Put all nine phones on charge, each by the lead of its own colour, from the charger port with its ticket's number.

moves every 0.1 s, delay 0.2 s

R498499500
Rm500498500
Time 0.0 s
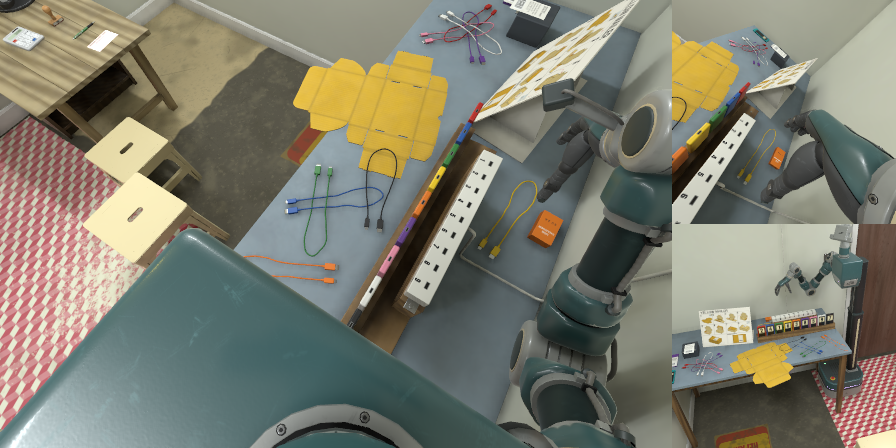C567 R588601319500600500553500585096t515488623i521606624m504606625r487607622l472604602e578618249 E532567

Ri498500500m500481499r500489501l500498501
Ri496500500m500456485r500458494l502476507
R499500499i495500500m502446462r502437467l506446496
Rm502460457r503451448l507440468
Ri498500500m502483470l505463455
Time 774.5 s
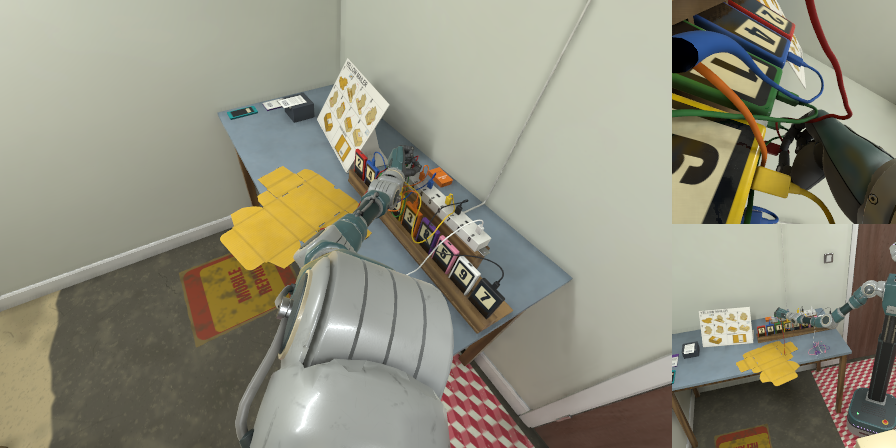C549 R563646445587521544459481589000t516538607i520551608m507546562r489543556l478542551e498615330 E420549

Rt504517489i503485489
Rt505518488i504484488
hold
R498503498498500500500
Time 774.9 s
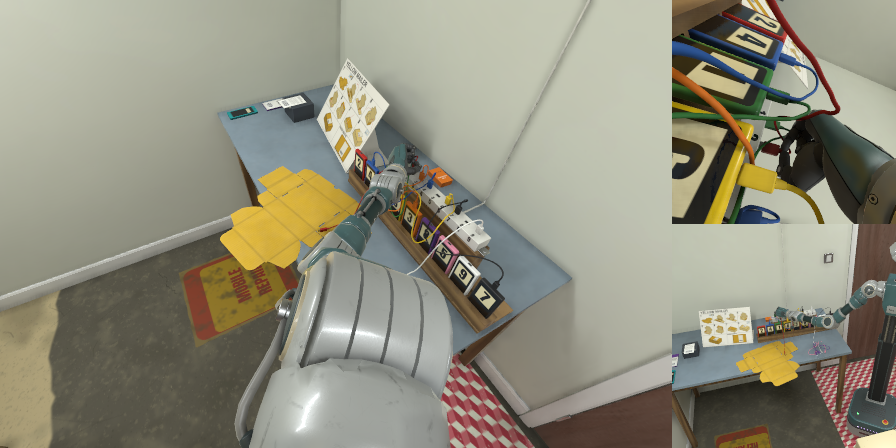C549 R562646446585528544460482590000t515538607i519551608m507546562r489543556l478542551e499617328 E420549

R498503498490501496500
R497504499483501493500
R497506499487500494500
R498508498
R498509497498500500500
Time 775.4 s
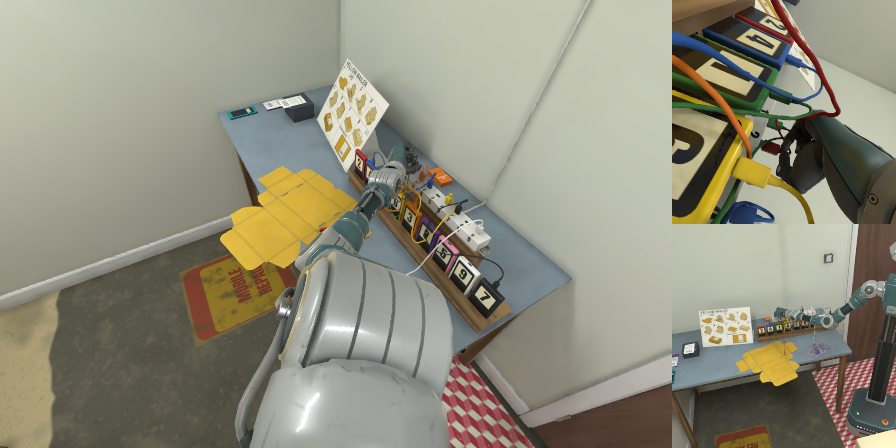C549 R562647446588528539460497592000t515538607i519551608m507546562r489543556l478542551e498615331 E420549

R499510496
R498510496
R498510496
hold
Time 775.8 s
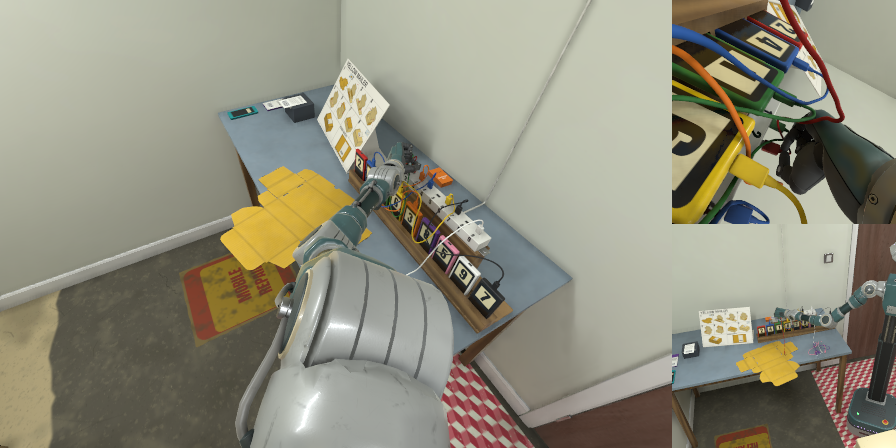C549 R563648446588527539460500592000t515538607i519551608m507546562r489543556l478542551e497613332 E420549

hold
R499504497
R499502498
R500500498t504512492i503490492m500499503r500499502l500499501
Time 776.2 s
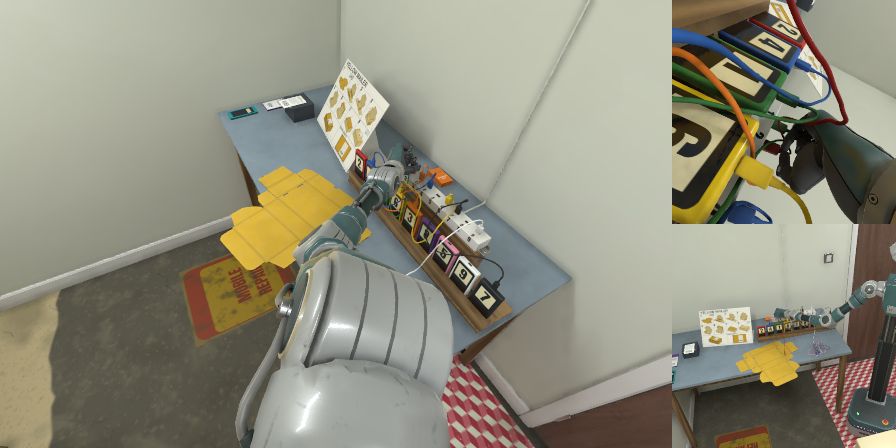C549 R562648446588527539460500592000t515538607i519551608m507546562r489543556l478542551e497613332 E420549

R500499498t503502497i500502497r500499503l501498505
Rt502494500i499511500m499497508r500498508l500499505
Rt502493501i498512501m499499509l501499507
Rt501493501i498510502
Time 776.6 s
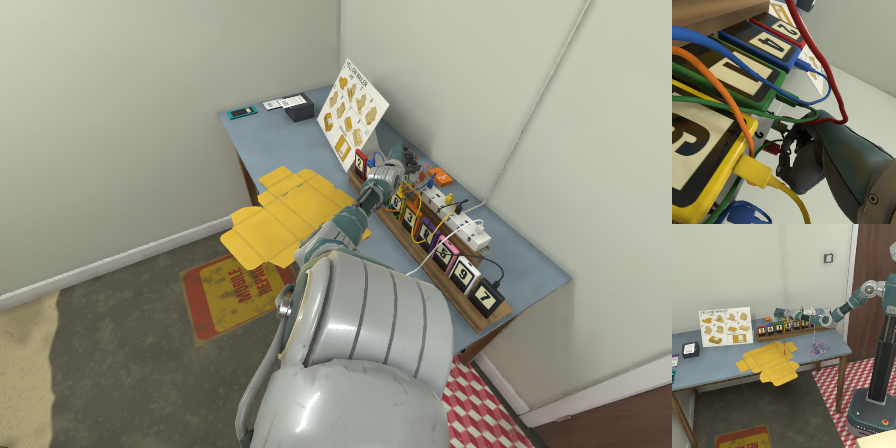C549 R562648446588528539460500592000t516537606i519552606m507544565r490542559l478540554e498614331 E420549

Rt500497500i499508502r500499503l501499503
Ri499507502m500500502
Rt500501500i499507502m500500501
hold
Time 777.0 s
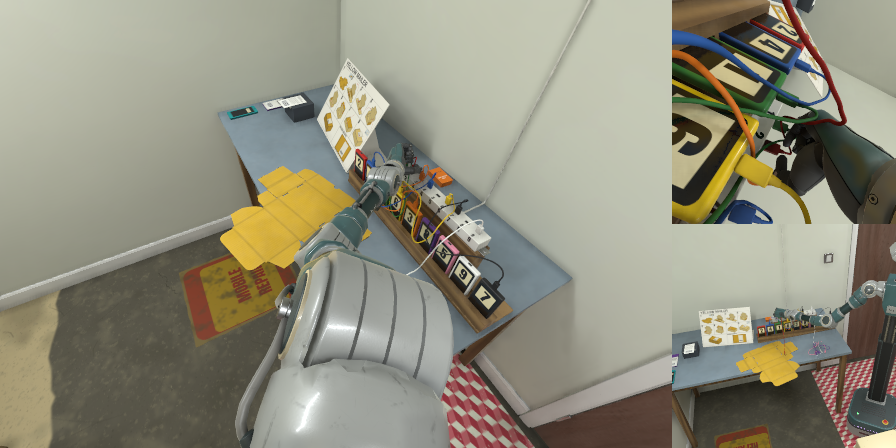C549 R562648446588528539460500591007t517530607i518561607m506543573r490540565l479539559e498614331 E420549

Ri499506501
R499495498i499506502
R495487497i499506502
R491477494500500501500
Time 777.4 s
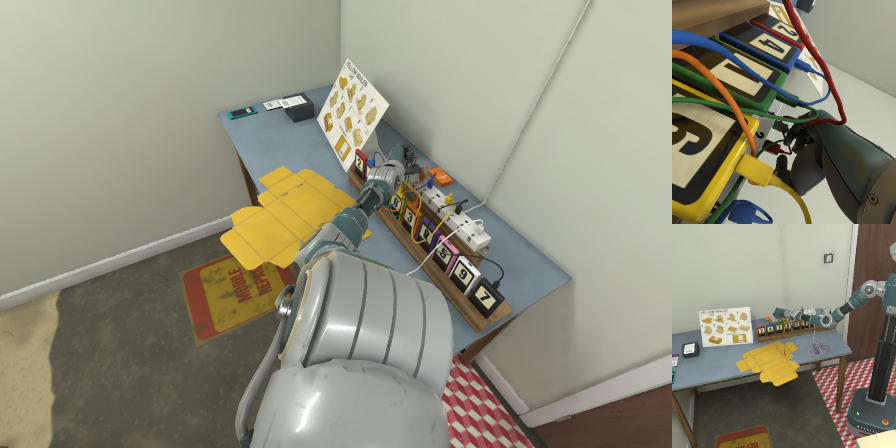C549 R562648446588528539459500591006t517531607i518562607m506543574r490540566l479539560e498614331 E420549

R486468491498501505500i500498500
R483464489496501510500i501496499
R484465491493500517500i501496499
R487472494491500522500
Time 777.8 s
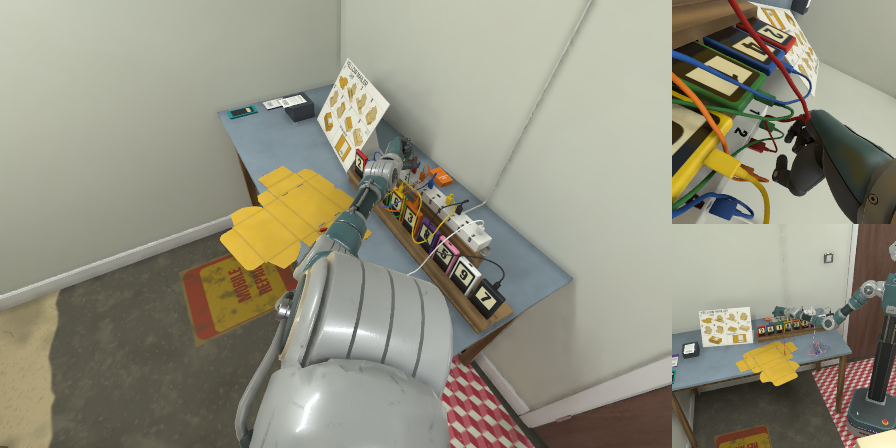C549 R559641443587531538460500592009t517531607i517567609m506543574r490540566l479539560e497618326 E420549

R491476496491500522500
R493481496492500519500
R495485496494500516500
R497488497495500512500
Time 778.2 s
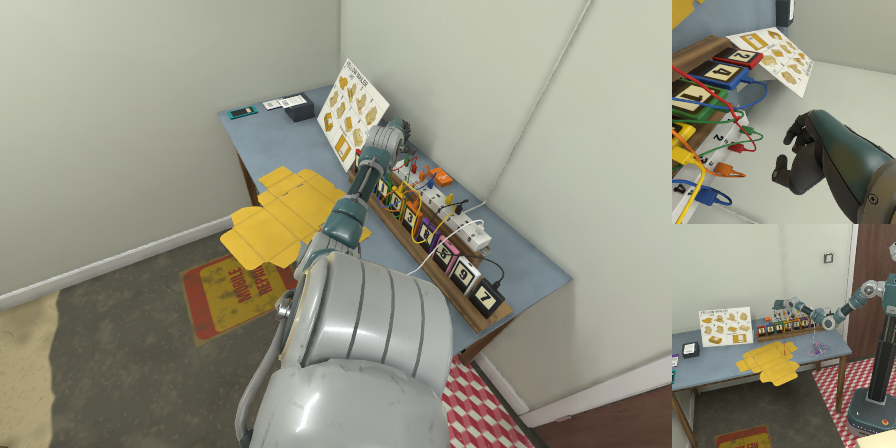C549 R552629441573560532460500591007t518531607i518564608m506543574r490540566l479539560e497614330 E420549

R498494498497500507500
hold
hold
hold
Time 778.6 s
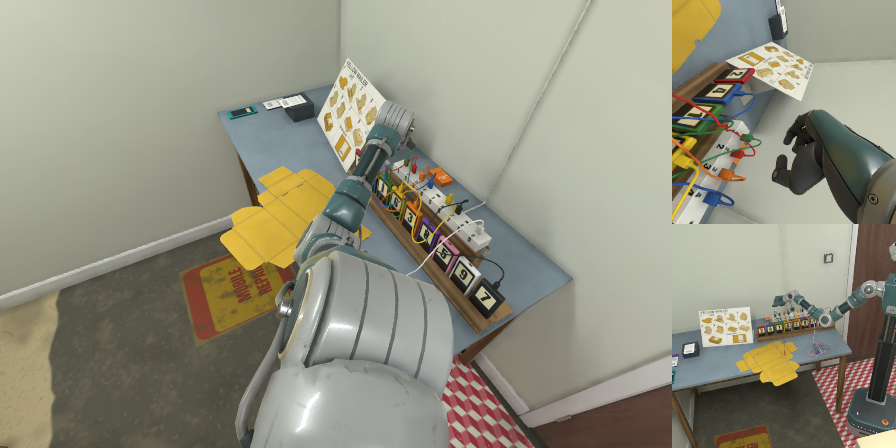C549 R550625440564572528460500591007t518531607i518564608m506543574r490540566l479539560e497611334 E420549

hold
hold
hold
R501500499
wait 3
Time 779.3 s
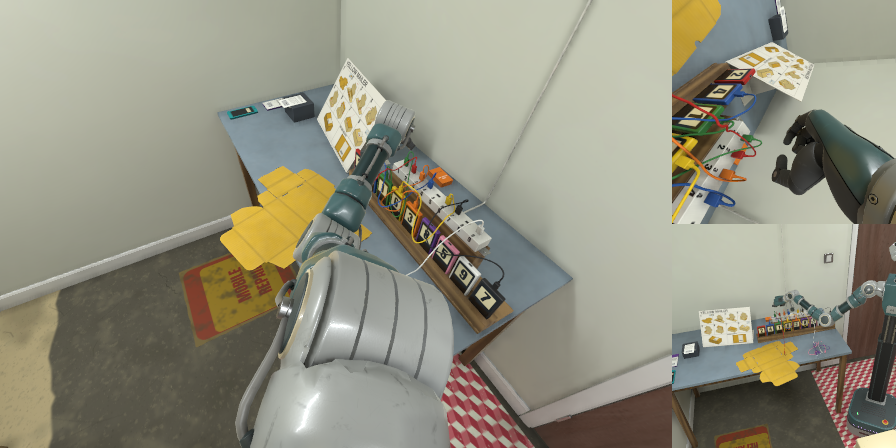C549 R550626440564572528460500592007t518531607i518564608m506543574r490540566l479539560e497611334 E420549

R491496497499500504500
R481492494497500508500
R470488492496501513500
R463487490494501516500
R455488488493501519500
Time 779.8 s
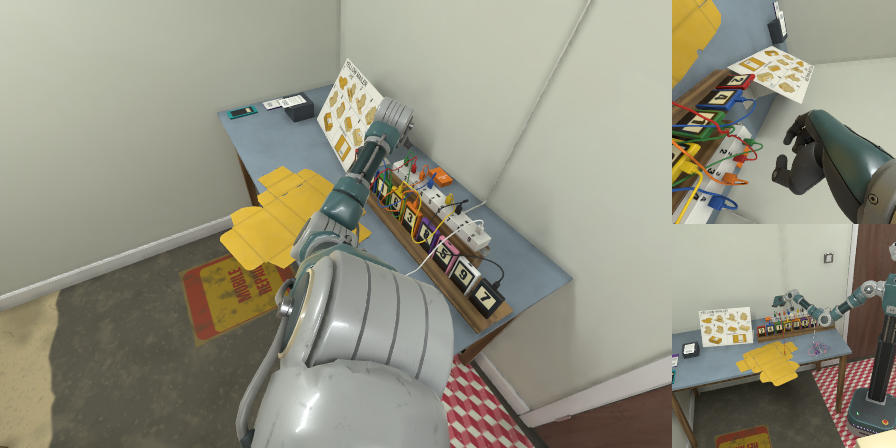C549 R545624439558577526460500592007t518531607i518564608m506543574r490540566l479539560e493609335 E420549

R450491486492502521500e474483506
R448500483492504521500e471486501
R448510482492505520500e471491496
R452519481493505517500
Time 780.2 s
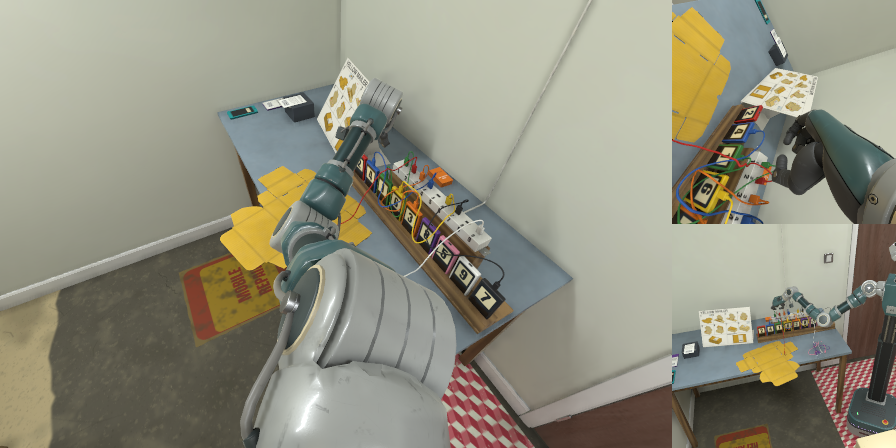C549 R525621433535592516462498593007t518531607i518564608m506543574r490540566l479539560e482603336 E420549

R459524482493505515500
R466524483494504512500
R472521486496504510500
R477517488497503508500
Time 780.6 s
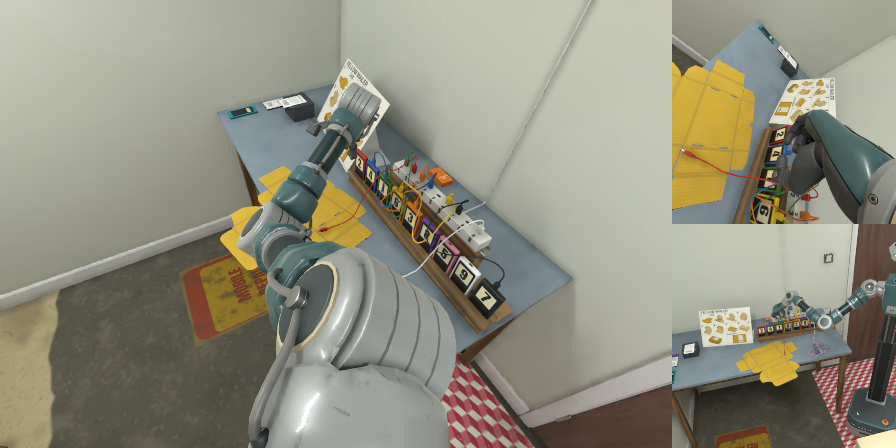C549 R506629426513599504470500595007t518531607i518564608m506543574r490540566l479539560e472603331 E420549

R482513490497502506500
R491507494498501503500
hold
hold
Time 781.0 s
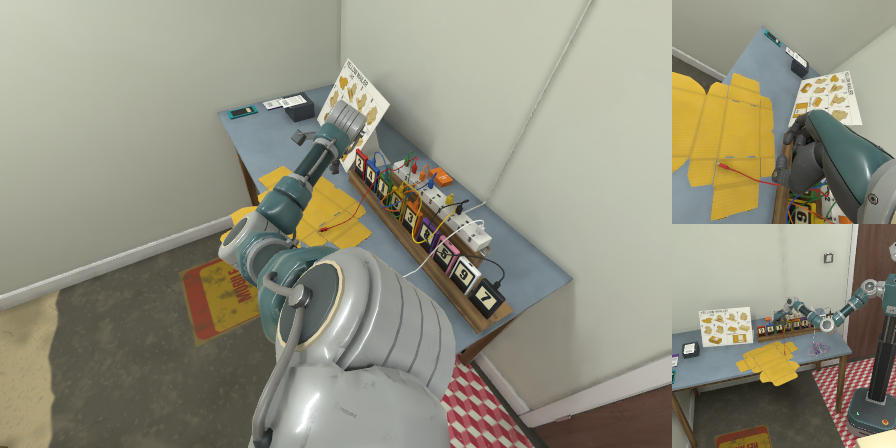C549 R496636421503600499473502596007t518531607i518564608m506543574r490540566l479539560e467604327 E420549

hold
hold
hold
hold
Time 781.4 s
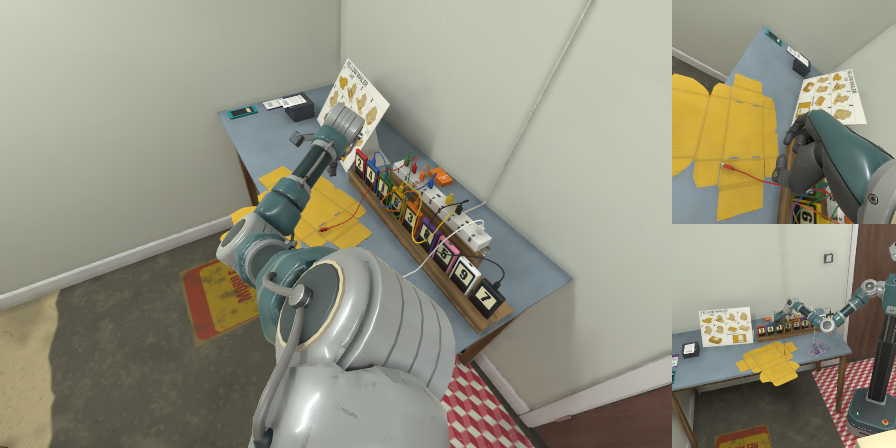C549 R496636421503600498473502596007t518531607i518564608m506543574r490540566l479539560e467604327 E420549

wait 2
R501500498
R501505498e501504503
R501512499e501511503
R501518499e502518503
R501523499e502522501
R501527498e503524501
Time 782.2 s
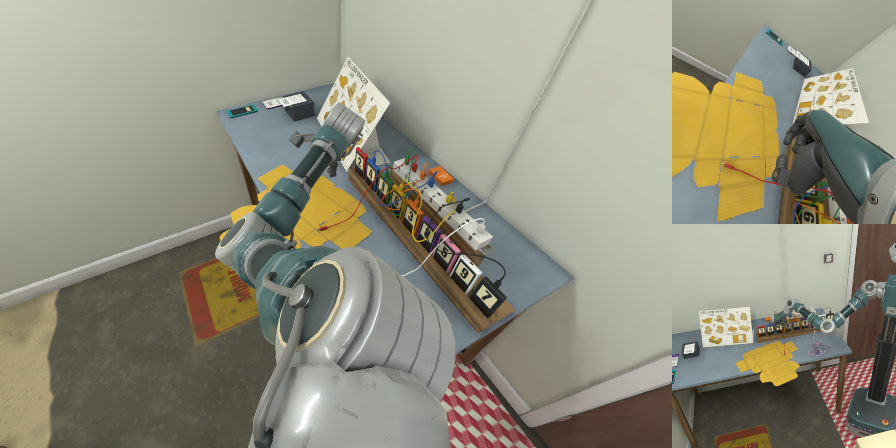C549 R496637421503600498473502596007t518531607i518564608m506543574r490540566l479539560e467605328 E420549

R500526498e503523501
R500521499e502521502
R501520499e502521502
R501521499e502521502
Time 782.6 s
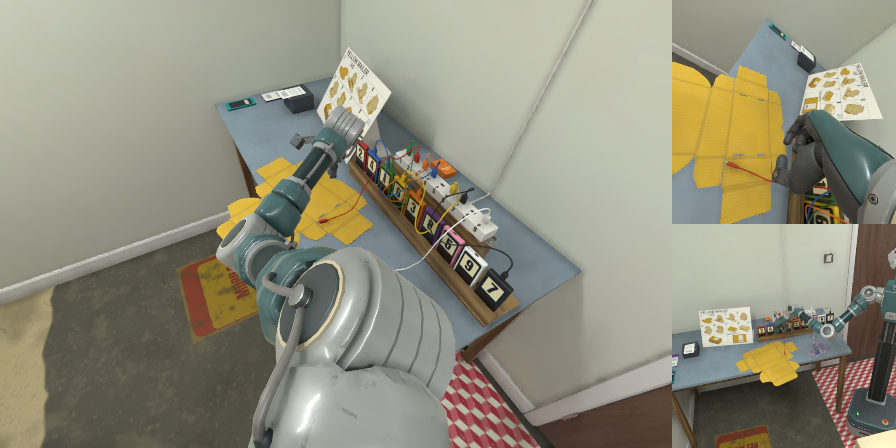C549 R496638421503600498473502596007t518531607i518564608m506543574r490540566l479539560e467606327 E420549

R501521499e502521502
R501520498e502521502
R501519498e502521502
R501520499e502521502
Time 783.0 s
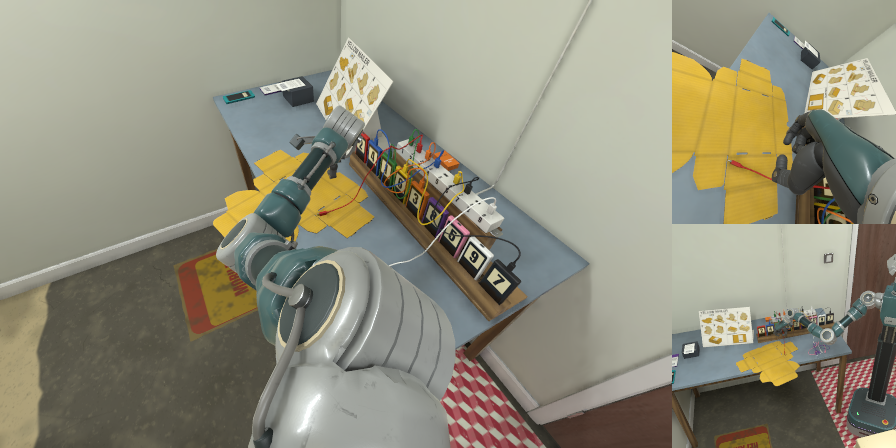C549 R496638421503600498473502596007t518531607i518564608m506543574r490540566l479539560e467606327 E420549

R500521499e502521502
R501520499e502521502
R501518499e501520502
R501513499e501517503
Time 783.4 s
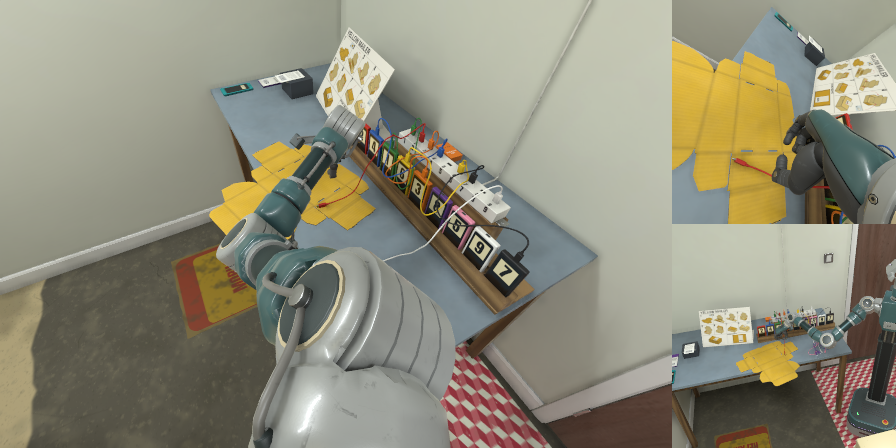C549 R496638421503600498473502596007t518531607i518564608m506543574r490540566l479539560e467606327 E420549

Re501510503
hold
R501499498
hold
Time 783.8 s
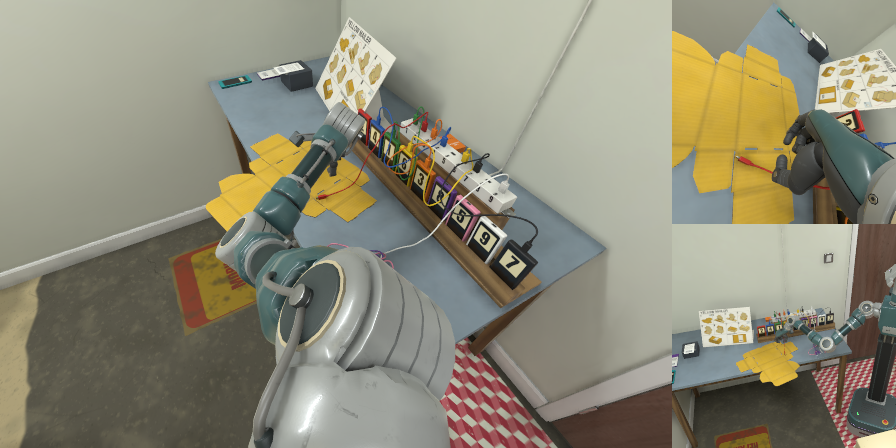C549 R496636421503600499473502596007t518531607i518564608m506543574r490540566l479539560e467604328 E420549

hold
R513505498499499506500
R524511498498497511500
R529518497498496514500
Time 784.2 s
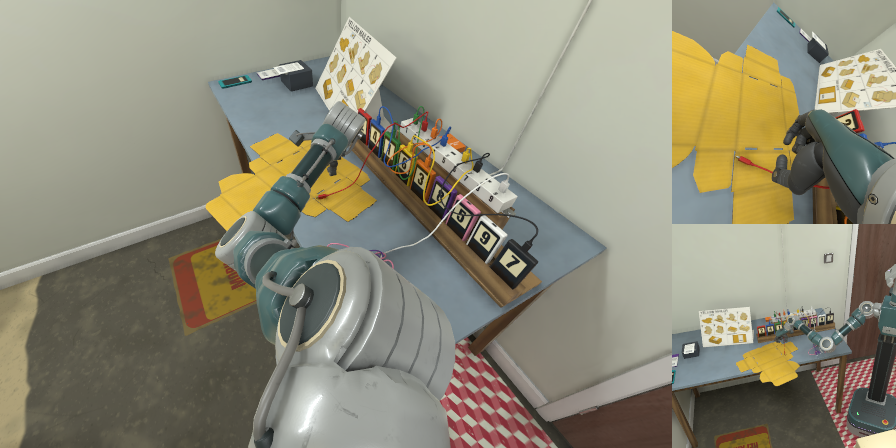C549 R496636421503600498473502596007t518531607i518564608m506543574r490540566l479539560e468604329 E420549

R524524496498496513500
R510526495499498509500
R499524495
R495516496
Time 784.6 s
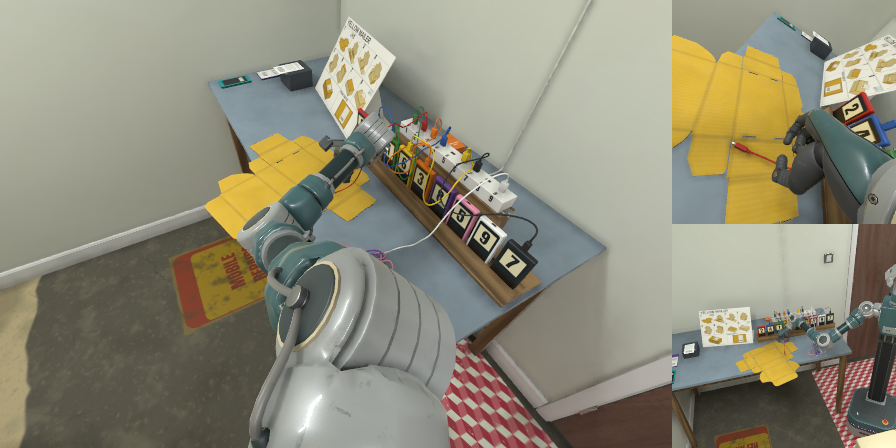C549 R505645420485599495468500595007t518531607i518564608m506543574r490540566l479539560e477604333 E420549

hold
hold
hold
R490503496
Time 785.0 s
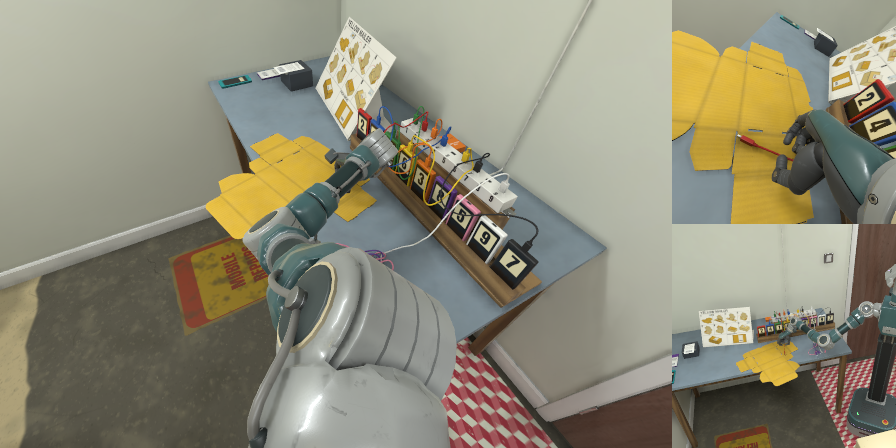C549 R504650419483598495468500595007t518531607i518564608m506543574r490540566l479539560e477605332 E420549

R479508493
R471511490500499499500e482502488
R472512490
R478514492
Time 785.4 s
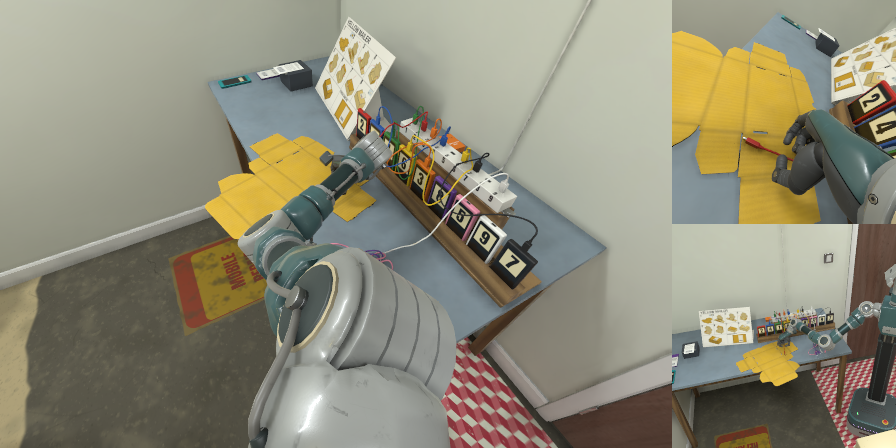C549 R498653418483598495468500595007t518531607i518564608m506543574r490540566l479539560e472606328 E420549

R489515495
R497510494
R502503493
R503499492
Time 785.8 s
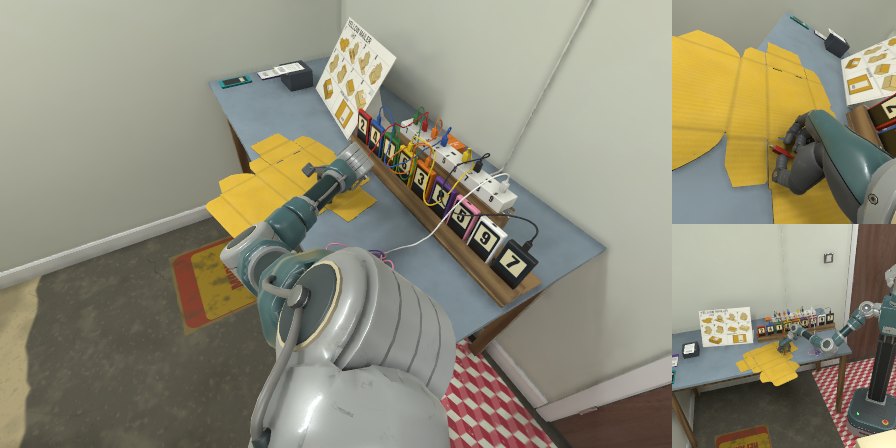C549 R491658415484599494467500594007t518531607i518564608m506543574r490540566l479539560e469608325 E420549

R503498492
R502497493
R503496496
R509493500
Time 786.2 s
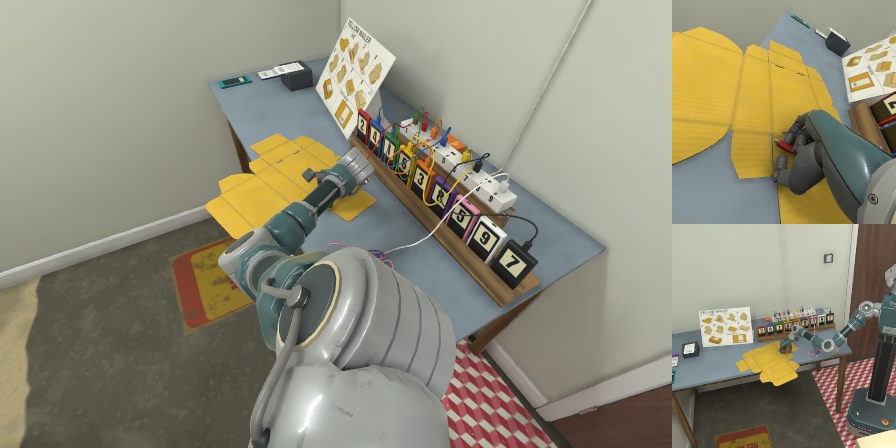C549 R491659413484599495467500595007t518531607i518564608m506543574r490540566l479539560e468609323 E420549

R517490504
R523487507
R525485508500500501500
R523486508
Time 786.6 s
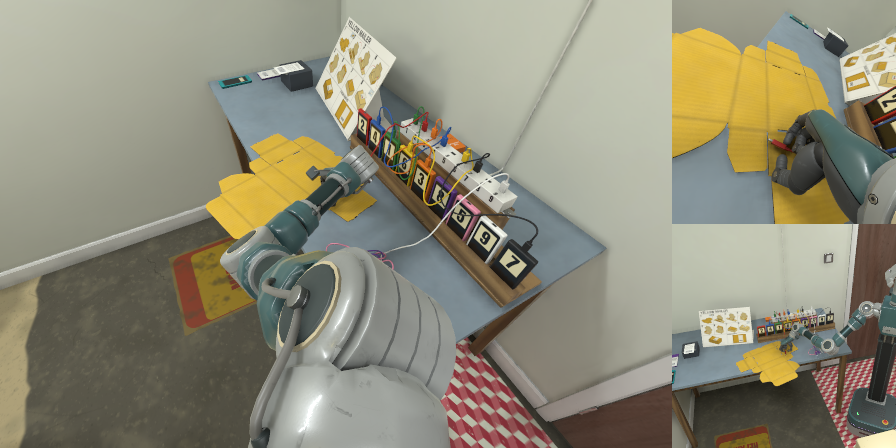C549 R496656413484599494467500594007t518531607i518564608m506543574r490540566l479539560e471608326 E420549

R519489506e514492514
R511494503e508494509
hold
hold
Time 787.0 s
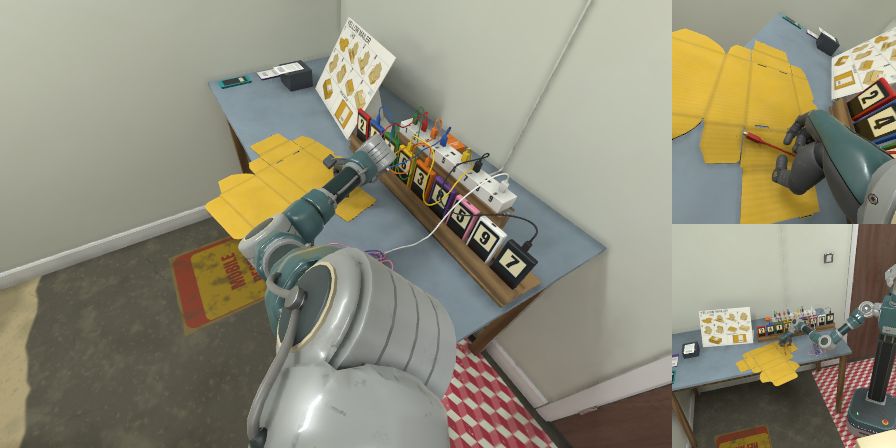C549 R504651417483598495467500595007t518531607i518564608m506543574r490540566l479539560e476606331 E420549

hold
hold
R502488500
R504479502
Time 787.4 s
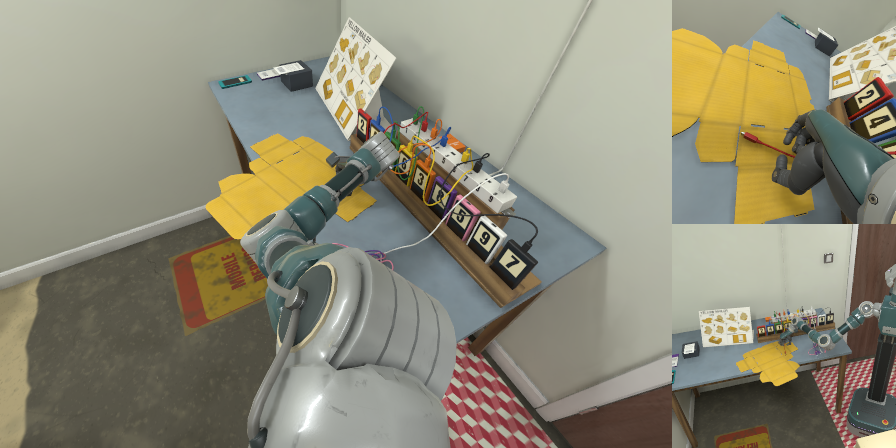C549 R505651417483598495467500595007t518531607i518564608m506543574r490540566l479539560e476606331 E420549

R506483504
R504496505
R500510502
R495516499
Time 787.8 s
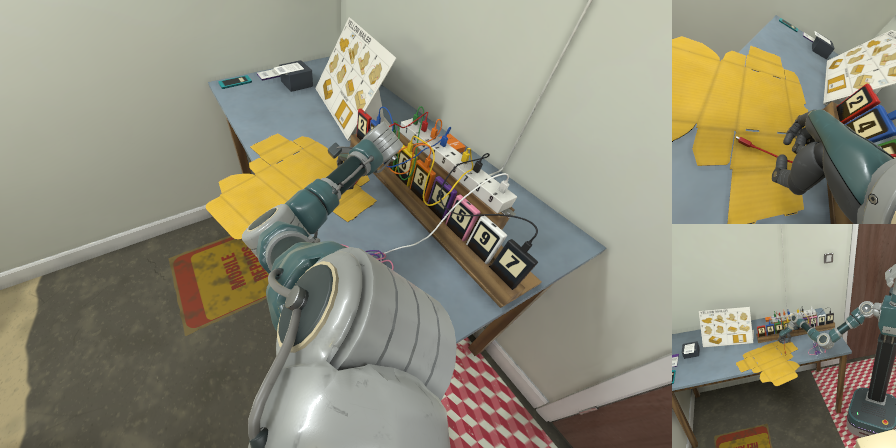C549 R506646419483598495467500595007t518531607i518564608m506543574r490540566l479539560e477604333 E420549

R495512497
R498504498
hold
hold
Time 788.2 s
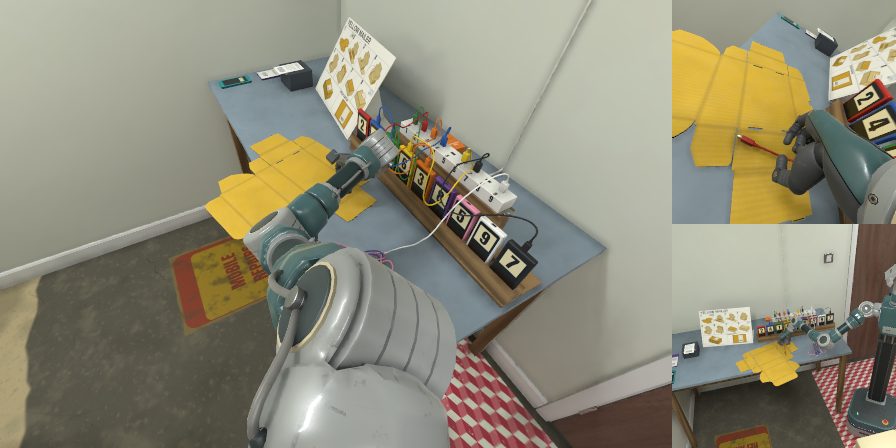C549 R505650419484598494467500594007t518531607i518564608m506543574r490540566l479539560e477606332 E420549

R491503496
R480507493
R471510490
R471512490
R479514493
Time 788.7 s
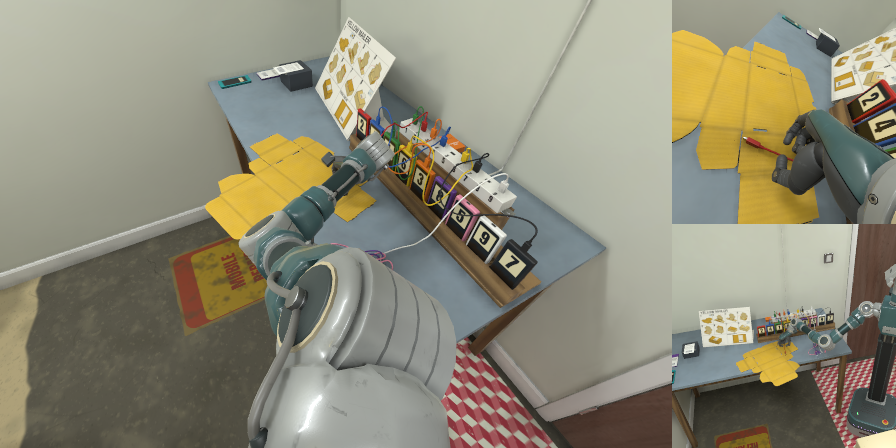C549 R499652417483598495467500595007t518531607i518564608m506543574r490540566l479539560e472607328 E420549

R489514496e496501496
R496510501500499500500
R497503504
R499499506
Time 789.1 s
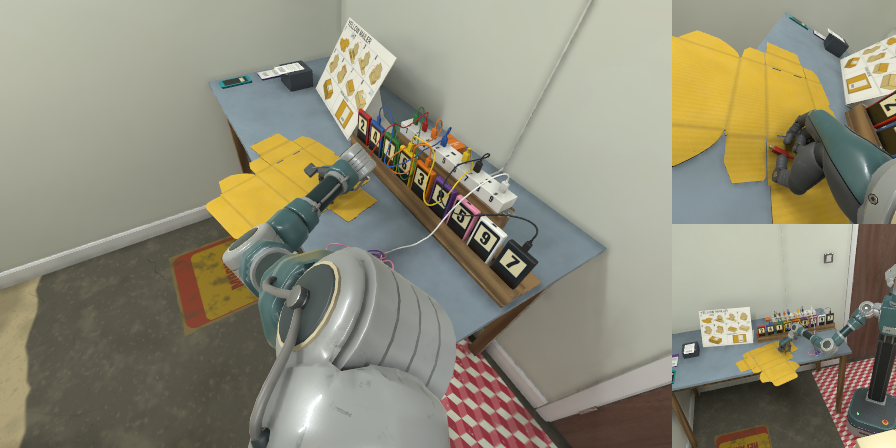C549 R492658415484598494467500595007t518531607i518564608m506543574r490540566l479539560e469608325 E420549

R499498505
R499497504
R501495503
R508492503
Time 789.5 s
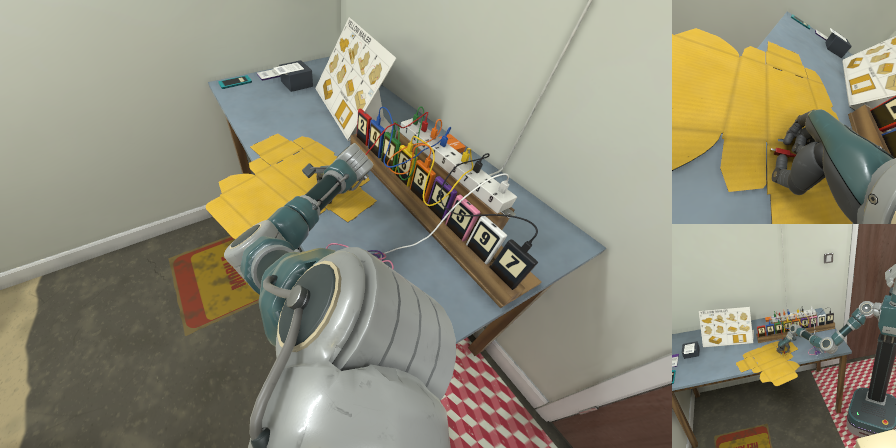C549 R490659417484598494466500594007t518531607i518564608m506543574r490540566l479539560e470607327 E420549

R516489503500501500500
R524487503
R526486503
R524486503
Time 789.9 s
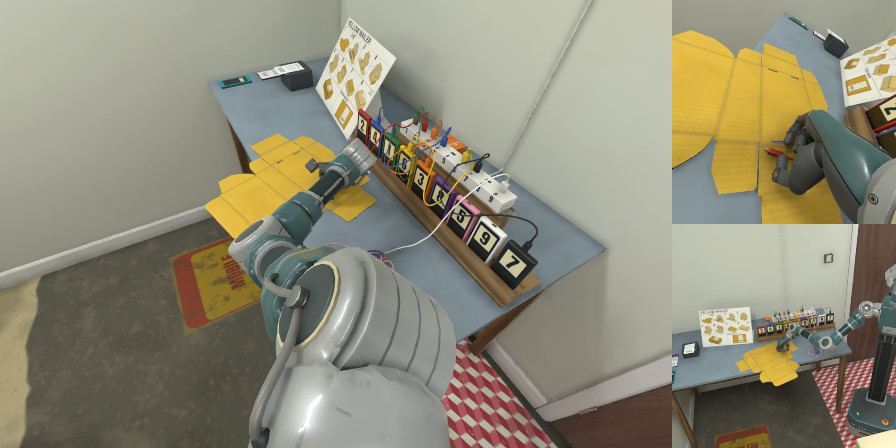C549 R495655419484598494467500594007t518531607i518564608m506543574r490540566l479539560e474606330 E420549

R519489503500501501500
R511493501
hold
hold
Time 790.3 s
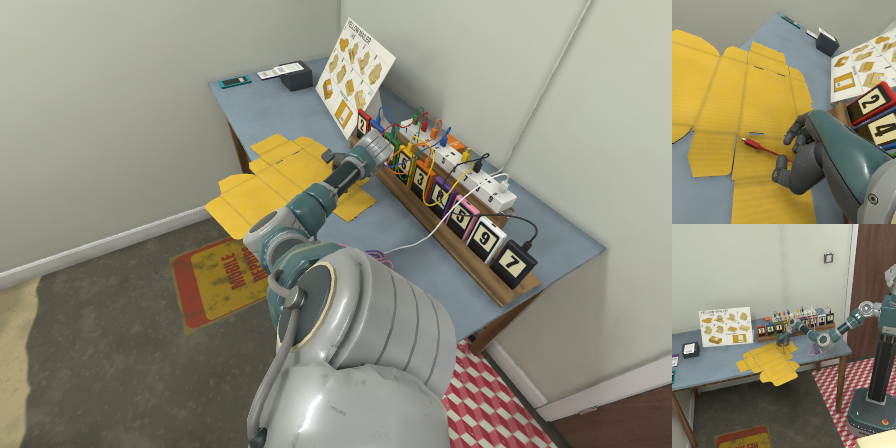C549 R503651421483598494468500595007t518531607i518564608m506543574r490540566l479539560e478605333 E420549

hold
hold
R493505496500498499500
R485511493501497499500
R480516492501497499500e490504492
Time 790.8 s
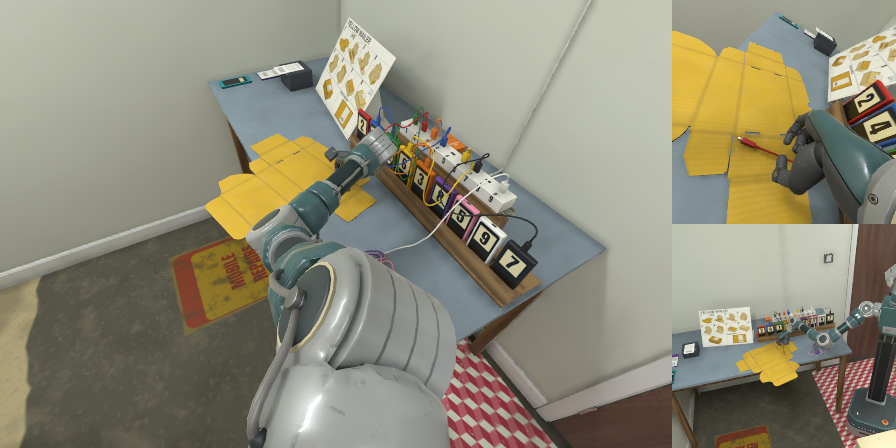C549 R504650421483598494468500595007t518531607i518564608m506543574r490540566l479539560e478605333 E420549

R483517493501498499500
R489517495
R497515498
R501509499
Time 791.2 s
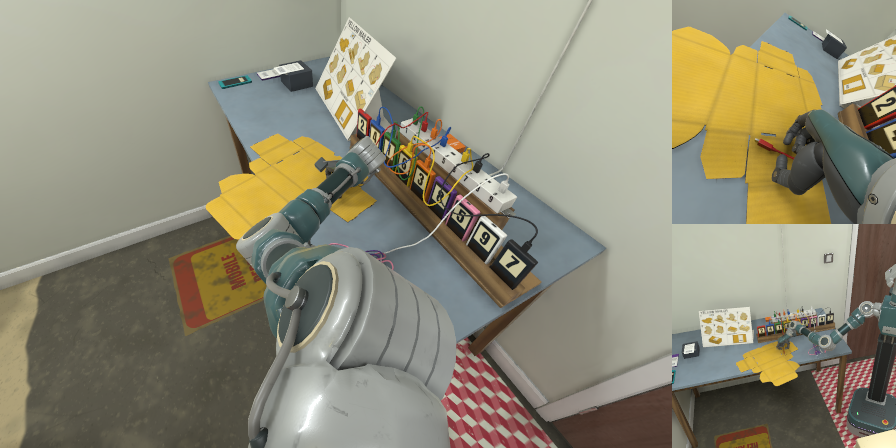C549 R496657419485599495464500593007t518531607i518564608m506543574r490540566l479539560e474608329 E420549

Rt500499500i500499500
Rt499502499i500496498m500500499r500500499l500500499
Rt500505498i501493497m500500497r500500497l501500497
Rt500508498i501492497m500500497
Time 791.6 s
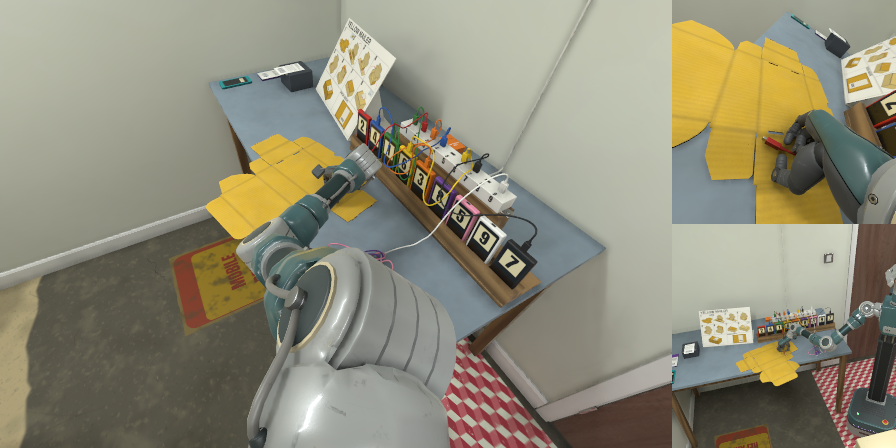C549 R496660419485599495464499593007t518531605i518563607m506543574r490540566l479539560e474608329 E420549

Ri501494498m500500497r500500497l501501497
Rt500505499i501496499m500500497r500500497l501500497
Rt500504500i501497500m500500497l500500498
Ri500496500m500500497r500501497l500500498
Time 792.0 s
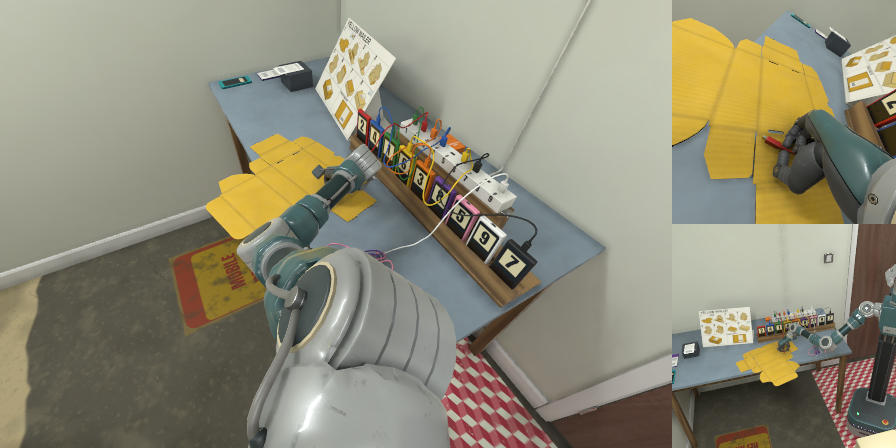C549 R496660419485599495464500593000t519538603i519555604m506543570r490540562l479539556e474608329 E420549

Rt500504500m500500497l500501498
Rt499505499i500495499m500500497r500501497l500501498
Rt500505499m500500497l500501498
Ri501495498m500501498r500501498
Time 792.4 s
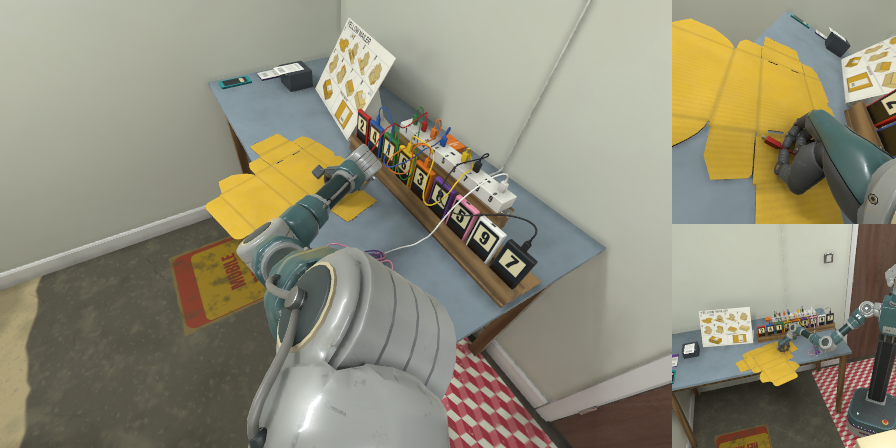C549 R496660419485599495464499593000t519539604i519554605m506543567r490541559l479540554e474608329 E420549

R500498499500501500500t500508497i501492497m500501498l500501499
R499491500501504500500i502492496m500501499r500501499l500501499
R498486503504510501500t501509496i502491496m500501499r500501499
R497486506509516502500t500506497i501494497
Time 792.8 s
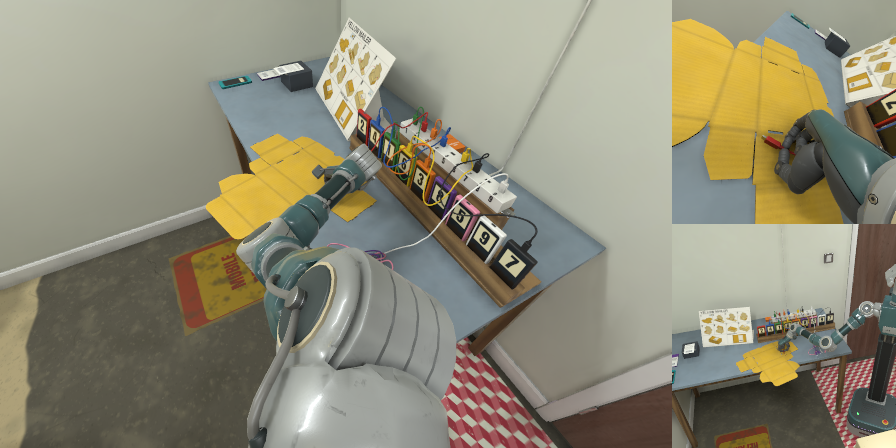C549 R496660419485599495465499594000t518540604i519554606m506544564r490542557l478541552e474608329 E420549

R494490509513522502500t499503499i497496499r500501499
R493494513517527501500t499504498i497496498e469495481
R492496515519530499500e468493479
R493498516520531497500t501506497i501494497e471492480
